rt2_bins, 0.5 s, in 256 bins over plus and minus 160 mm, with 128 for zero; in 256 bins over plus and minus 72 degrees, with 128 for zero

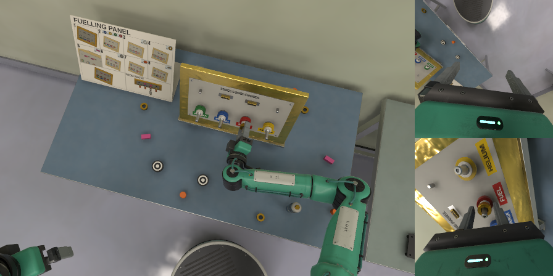R 624 -371 183, 73 -61 -30, -5 39 -92, 44. L 441 238 634, 0 0 -100, 0 100 0, 110. Base. Camera 371 -102 1324, 24 -11 -97, -42 -91 0

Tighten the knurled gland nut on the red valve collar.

0 128 128 129 54 195 135 154 128 128 128 128 128 128 0 128 128 128
